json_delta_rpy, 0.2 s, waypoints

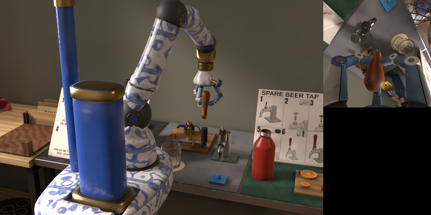R 429 -132 242, 0 0 -100, -36 93 0, 23, tips 0 -22 132, 15 9 132, -17 9 132. Base. Camera -1066 -548 786, 87 35 -34, 37 -93 -1

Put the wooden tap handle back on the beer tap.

{"arm": {"position": {"x": -8.8, "y": -40.6, "z": 6.9}, "rotation": {"roll": 0.0, "pitch": 0.0, "yaw": 23.3}, "grip": 0.06, "thumb": {"thumb_x": 0.0, "thumb_y": 4.0, "thumb_z": -2.0}, "index": {"index_x": -6.0, "index_y": -4.0, "index_z": -3.9}, "middle": {"middle_x": 5.1, "middle_y": -2.3, "middle_z": -2.6}}, "base": {"forward": 0.0, "left": 0.1, "turn_left": 0.0}}
